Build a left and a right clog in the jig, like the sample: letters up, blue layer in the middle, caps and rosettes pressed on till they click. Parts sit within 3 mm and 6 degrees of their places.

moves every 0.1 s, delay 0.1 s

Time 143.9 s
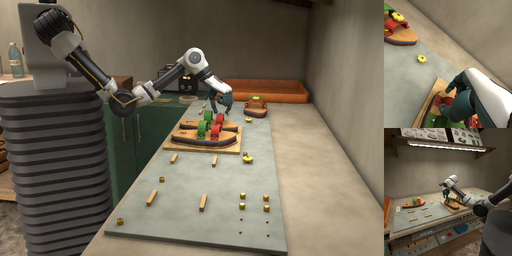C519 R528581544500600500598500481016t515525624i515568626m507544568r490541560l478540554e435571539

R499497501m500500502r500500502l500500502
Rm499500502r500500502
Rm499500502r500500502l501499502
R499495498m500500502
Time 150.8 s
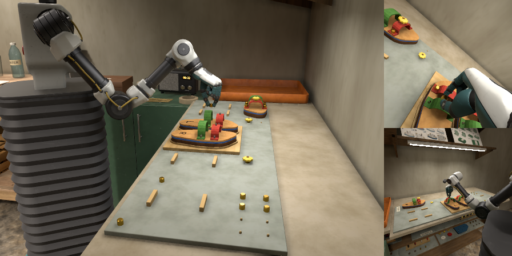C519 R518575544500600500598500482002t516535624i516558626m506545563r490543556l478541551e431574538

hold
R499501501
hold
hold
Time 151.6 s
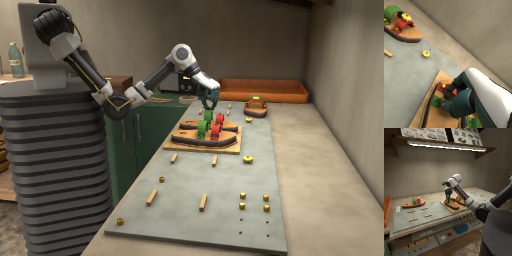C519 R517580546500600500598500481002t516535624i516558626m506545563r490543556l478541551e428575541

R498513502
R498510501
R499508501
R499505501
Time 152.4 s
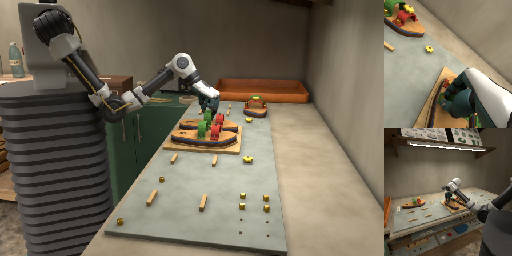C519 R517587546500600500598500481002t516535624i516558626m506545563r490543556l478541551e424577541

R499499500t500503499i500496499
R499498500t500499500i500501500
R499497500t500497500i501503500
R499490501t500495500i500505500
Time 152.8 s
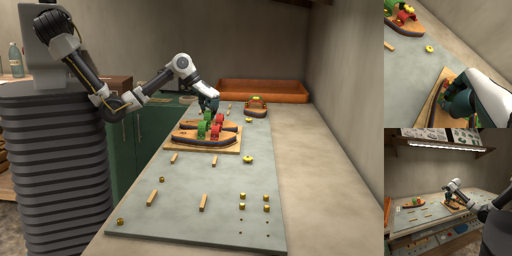C519 R517587546500600500598500481005t516533624i516560626m506545563r490543556l478541551e424577540

R499483501t499490500i499511499m500498503r500500503l500500503
R499473501t499493500i499508499m500499503r500499504l500499503
R498469500t499497500i499504499m500499507r500498507l501498506
R499471500m500499507r500499504
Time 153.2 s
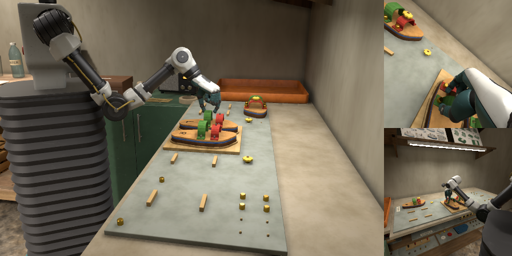C519 R517580546500600500598500481016t516525624i516568625m506544566r490542559l478541554e427576541

R499478500m500500506r500500504l500500503
R499487501m500500504r500500502l500500502
Rr500500502l500500502
Rr500500502
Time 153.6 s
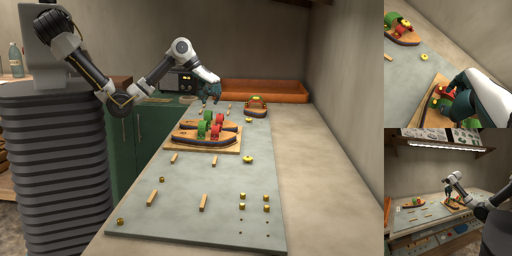C519 R517573546500600500598500481015t515526624i515568625m506543573r490541564l478539558e431573543

Rr500499501
Rm500501501r500499501
B500499497
B500494487
B500488472
B500481457
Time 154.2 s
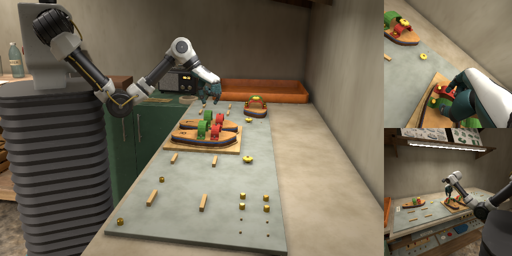C519 R517573544500600500598500480015t515526624i515568625m506544574r490540566l479539559e431573541

B500476444
B500472435
B499470429
B499468425
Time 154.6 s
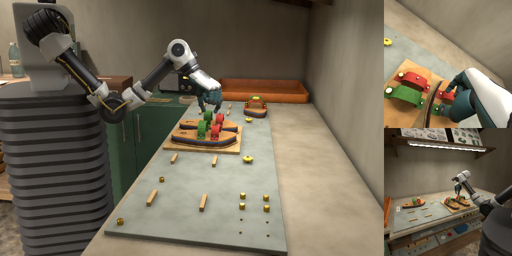C519 R515573512500600500594500465015t515526624i515568625m506544574r490540566l479539559e429573522

B499468426
B499469428
B499472435
B499477445
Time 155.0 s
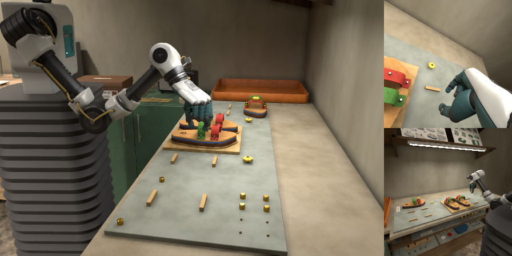C519 R502573468500600500584500446015t515526624i515568625m506544574r490540566l479539559e421573497

R499497503 B499482457
B500488471
B500494486
hold
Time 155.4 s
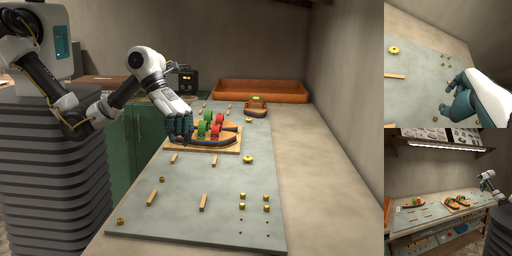C519 R490573443500600500576500435015t515526624i515568625m506544574r490540566l479539559e414573484

hold
hold
hold
hold
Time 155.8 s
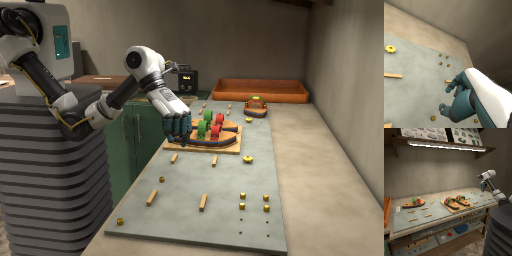C519 R490573443500600500576500435015t515526624i515568625m506544574r490540566l479539559e413573483

hold
hold
hold
R496504501500499500500
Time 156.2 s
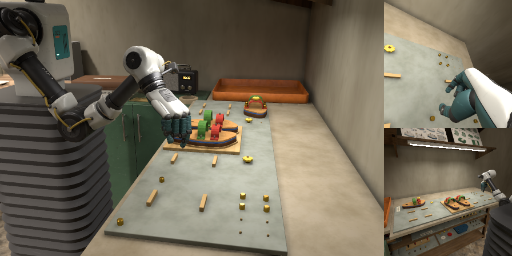C519 R490573442500600500576500435015t515526624i515568625m506544574r490540566l479539559e413573483

R491512499500498500500
R485523497500497500500
R481530497500497500500
R480533497500496500500
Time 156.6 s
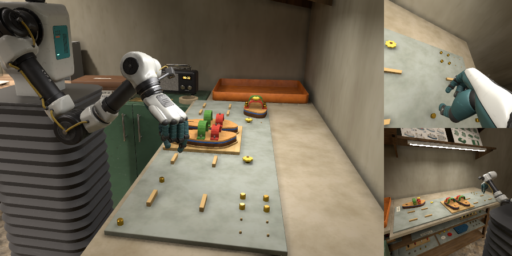C519 R487578442500600500577500437015t515526624i515568625m506544574r490540566l479539559e409576481

R480531497500496500500
R484525498500497500500
R489518499500498500500
R494509500
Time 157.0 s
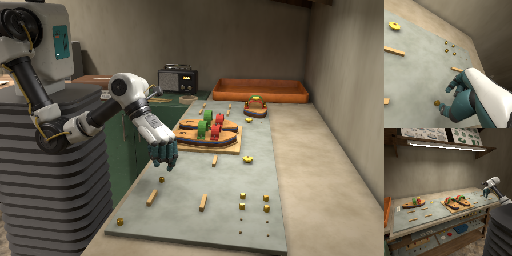C519 R480590440500600500580500440015t515526624i515568625m506544574r490540566l479539559e396582479

hold
hold
hold
R501503502
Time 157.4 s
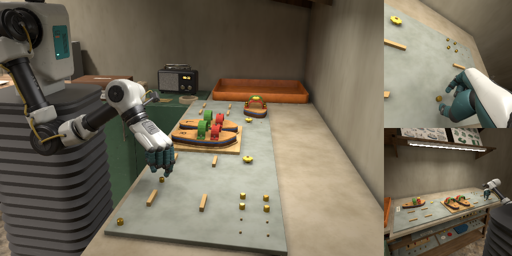C519 R478593440500600500581500441015t515526624i515568625m506544574r490540566l479539559e393583479

R502509504
R501513504
R500513503
R499508501
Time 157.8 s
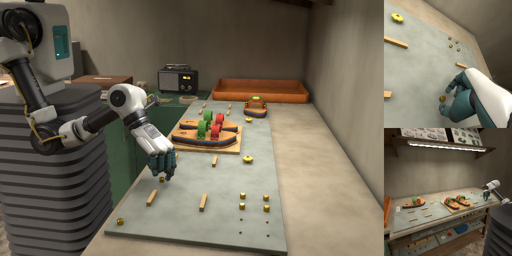C519 R479597441500600500581500441015t515526624i515568625m506544574r490540566l479539559e393583480

R499502501499499499500
R499499501
R499499501500500500500
Rt500505499i500496499
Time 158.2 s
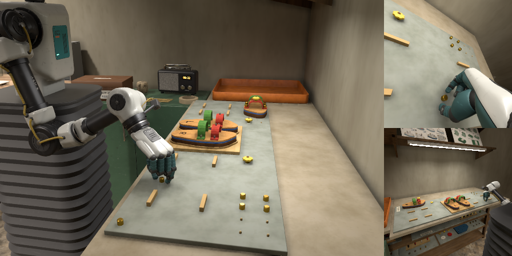C519 R479598441500600500581499442015t515526624i515568625m506544574r490540566l479539559e391584480

R500499501t500512497i501489497m500500497r500500497l500500498
Rt501516496i502484496l501500497
Ri502489497m500500497r500500497
Rt501505499i501495499m500500497r500500497l501501498
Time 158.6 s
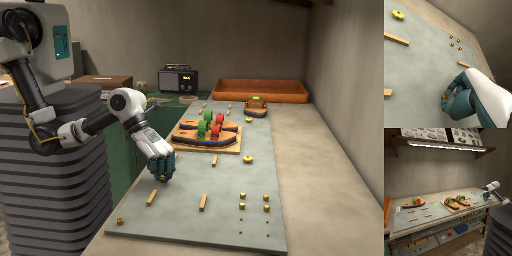C519 R479599441500600500581500442002t516535622i516559623m507544572r490540563l479539557e391583480

Rt500503500i500497500m500500497r500500497l501500498
R499494501t500500501i500500501m500500497r500500497l500500498
R499487501m500500497r500500497l500500498
R500476501t500502500i500498500m500500497r500501498
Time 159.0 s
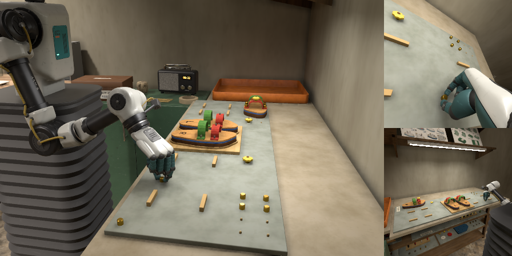C519 R479598441500600500581500442003t515534623i516560624m507544568r490540560l479540554e391583480

R500465501l500501499
R499458501t501503499i500497499r499502500
R499454501
R500458501t500504499
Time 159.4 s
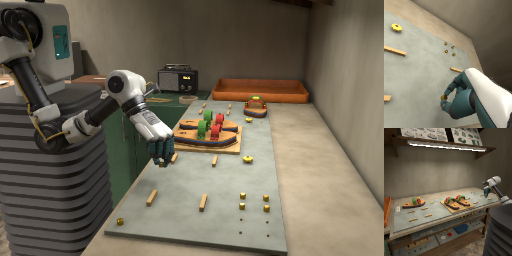C519 R479585441500600500581500441003t516534623i516560624m507544566r490541559l479541553e397581479

R500467501
R499479501
hold
hold
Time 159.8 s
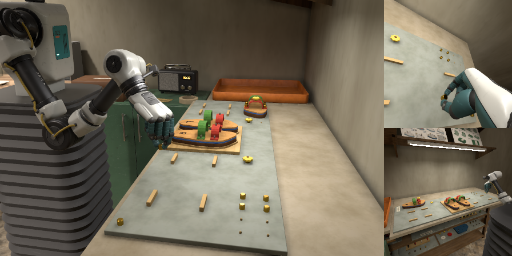C519 R479574441500600500581500442002t515535623i516560624m507544566r490542559l478541553e404578477

hold
B500500501
B503504508
B507510523
B512517539
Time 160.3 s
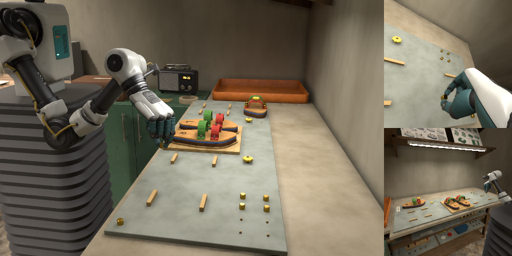C519 R481574443500600500582500443002t515535623i516560624m507544566r490542559l478541553e405578478

B516524553
B519529563
B521532570
B521532572
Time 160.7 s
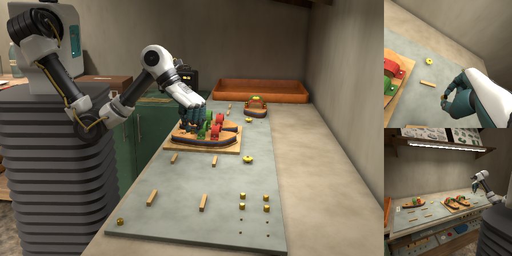C519 R503574472500600500590500457002t515535623i516560624m507544566r490542559l478541553e421578492

B520531570
B518528563
B516524554
B512518540
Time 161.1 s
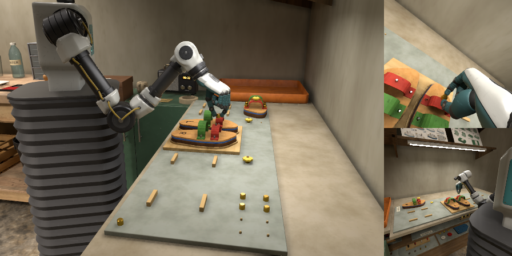C519 R523574511500600500597500475002t515535623i516560624m507544566r490542559l478541553e439578514

B507510524
hold
R498498498
hold
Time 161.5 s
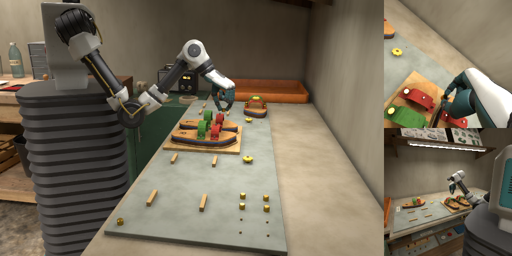C519 R528574523500600500598500481002t515535623i516560624m507544566r490542559l478541553e445578524

Rt501503500
hold
hold
hold
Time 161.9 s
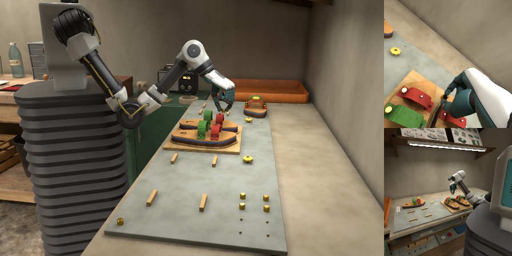C519 R528574522500600500598500481002t516535624i516560624m507544566r490542559l478541553e445578524

hold
hold
R494503501
R490507502
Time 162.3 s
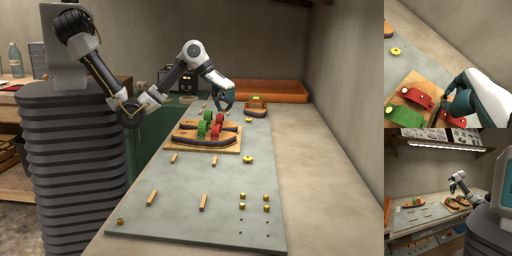C519 R528574522500600500598500481002t516535624i516560624m507544566r490542559l478541553e445578524

R487510502500499500500
R488509502
R492506501
hold
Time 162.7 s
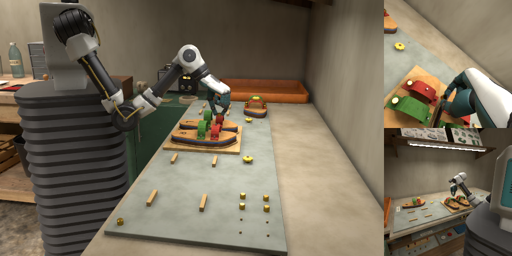C519 R524578523500600500598500482002t516535624i516560624m507544566r490542559l478541553e440580524

hold
hold
R500505503
R500512504
R500516504
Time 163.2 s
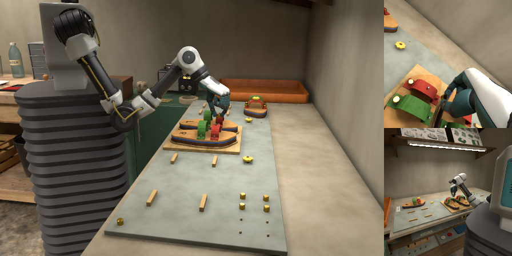C519 R524580523500600500598500482002t516535624i516560624m507544566r490542559l478541553e438581524

R500514503
R499512502
R499509501
hold
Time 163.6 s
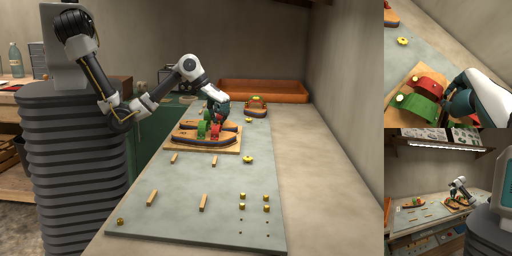C519 R524586524500600500598500482002t516535624i516560624m507544566r490542559l478541553e435582524

hold
hold
R499499501i500497500
Rt500501500i500499500
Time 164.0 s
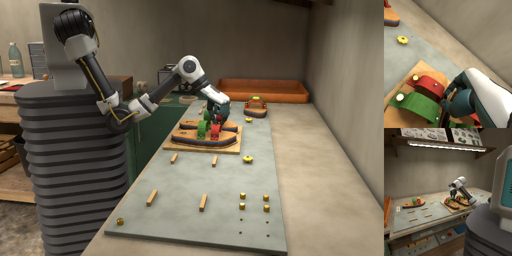C519 R524587524500600500598500482002t516535624i516560624m507544566r490542559l478541553e434582524

Rt500499500i500501500
R499497501t500496500i500503500
R499492501t500495500i500505500
R499485501
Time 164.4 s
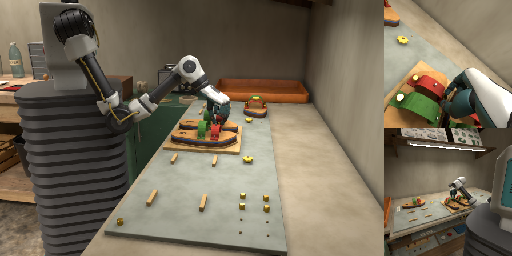C519 R524586524500600500598500482006t516533624i516562625m507544566r490542559l478541553e434582524

R499482501t500495500i500502500m500500502r500499503l500500502
R499483501t500496500i500501500r500498503l500500503
R499488500i500501500m500500503r500498504l500500503
Ri499502500r500499503
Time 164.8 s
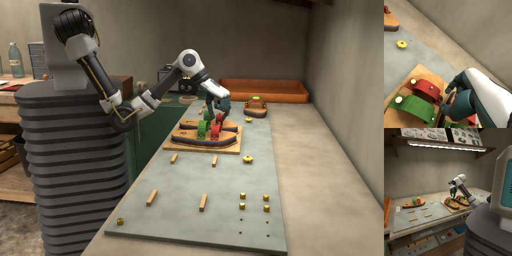C519 R524581524500600500598500482013t515527624i516566625m507544567r490540562l478541555e437581525

Rm500500502l500500502
Rm500500502r500500502
hold
R499495498m500500502r500501502
R501489492500501500500m499500502l501499501
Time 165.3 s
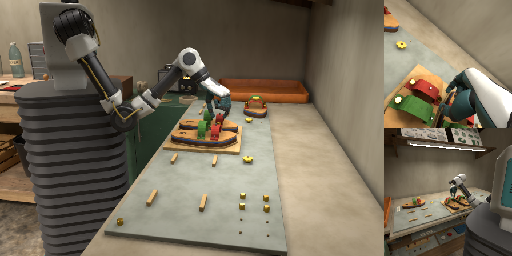C519 R524580524500600500598500482014t515527624i515568625m507544570r490540565l478541558e438581525

R504486478500503500500m499500502
R507488462500505500500m500500502
R509493449500506500500m500500502l500499501
R509497443500506500500m500500502
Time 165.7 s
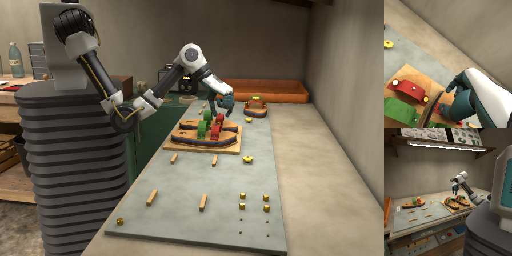C519 R526576513500600500597500477014t515527624i515568625m506543572r490540566l479540559e441579514

R510501442500507500500
R510504443499507499500
R510507444500507499500
R510508444500507499500
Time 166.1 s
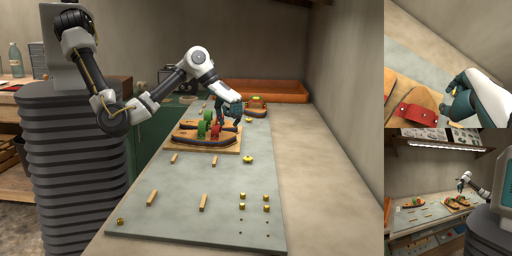C519 R530578491500600500595500469014t515527624i515568625m506543574r490540566l478539560e440572485

R511509443500507500500
R511510443500507500500
R511510443499507500500
R511510443499507499500
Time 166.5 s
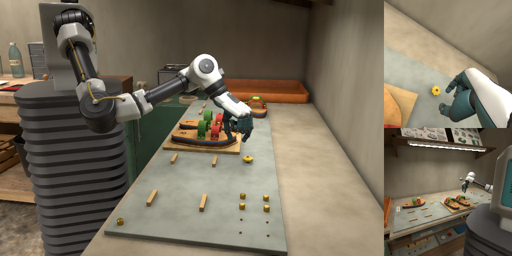C519 R534582468499600501592501460014t515527624i515568625m506543574r490540566l478539560e435559465

R511510443500507499500
R511510442500507499500
R511509443499507500500
R510510444499506500500
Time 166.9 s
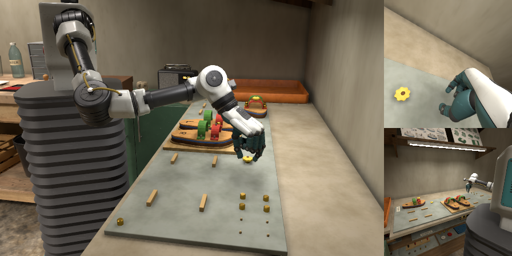C519 R538587445500600501588500452014t515527624i515568625m506543574r490540566l478539560e435551458

R510510445499506500500
R510510446499507499500
R509508454499506499500
R507506466499504499500
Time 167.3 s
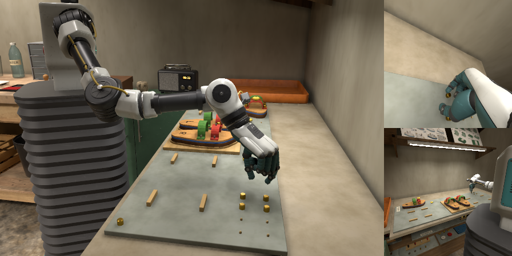C519 R542591423500600500583500444014t515527624i515568625m506543574r490540566l478539560e442549461

R504503481499502500500
R501501492
R499499500
hold
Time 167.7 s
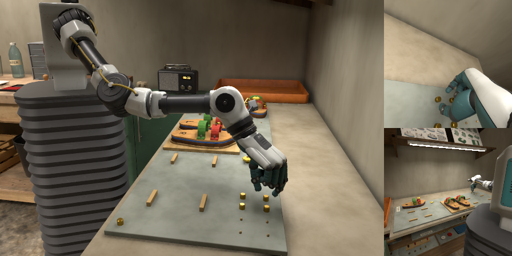C519 R543593415500600500581500442014t515527624i515568625m506543574r490540566l478539560e450547465

hold
hold
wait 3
R499503504
R499509506
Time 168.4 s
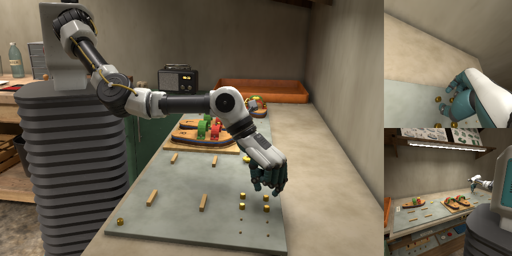C519 R543593415500600500581500442014t515527624i515568625m506543574r490540566l478539560e450547465

R499513506
R499511504
R499507503
hold
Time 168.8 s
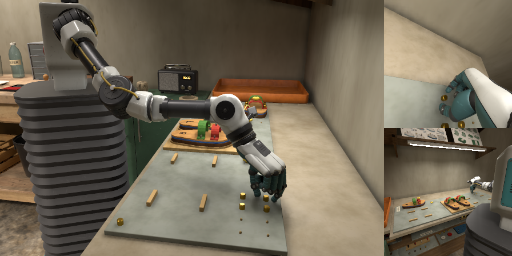C519 R544598417500600500581500442014t515526624i515568625m506543574r490540566l478539560e450549467

Rt500501500
Rt500507498i501494499m500500499r500500498l501500499
Rt501513497i502488498m500500497r500500497l501500497
Rt501516496i502487497
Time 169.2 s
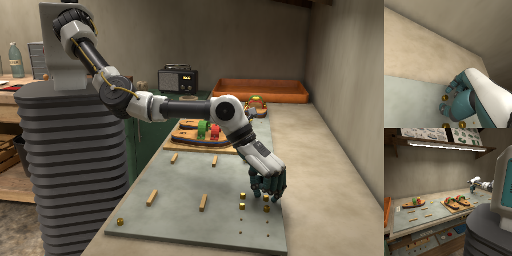C519 R544598417500600500581500442010t515529623i515566625m506543573r490540565l479539559e451549467

Ri501490497m500500497r500500497l501500497
R498498501t500506499m500500497r500500497l501501497
Rm500500497
R498495501i501494499m500500497r500500497l500500498
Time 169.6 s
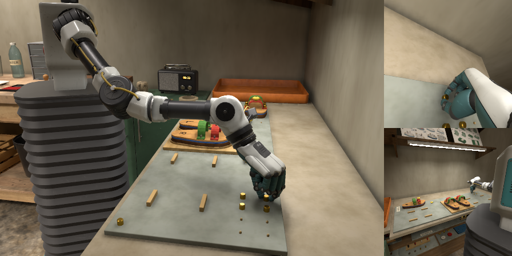C519 R544599417500600500581500442001t516536623i516560623m506543569r490540562l479540555e451549467

R498490501t501507498i501493499m500500497l500500498
R499485500t501508498m500500497r500501497l500500498
R498483500i501492498m500500497l500501498
R498486502t501509497i501491497m500501498r500501498
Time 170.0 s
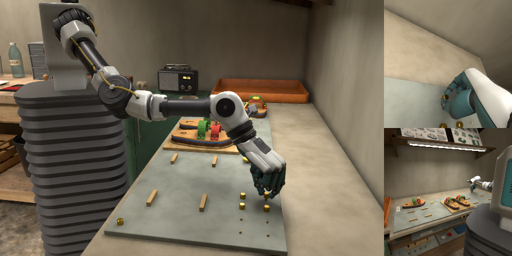C519 R544595417500600500581500442000t516536623i516560624m506543565r490541558l479540553e450549466

R498491502m500501498r500501498l500501499
Rm500501499l500501499
hold
Rr499501499
R498498502
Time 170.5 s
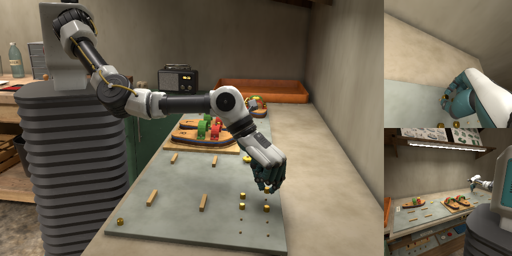C519 R544593417500600500581500442001t516536623i516560624m507544563r490542556l478541551e450548465

R495496510
R492493522500498500500
R487489537500496500500
R484487549500494500500
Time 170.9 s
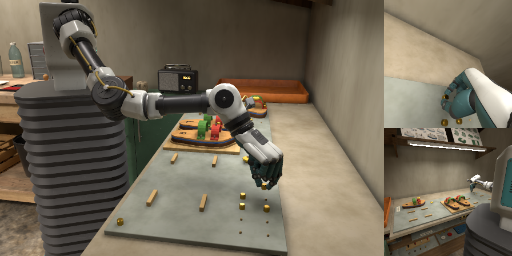C519 R542592422500600500582500443001t516536623i516560624m507544563r490542556l478541551e446549463

R481486556500493500500
R481486559501493500500
R481486559501493500500
R482486559501493500500
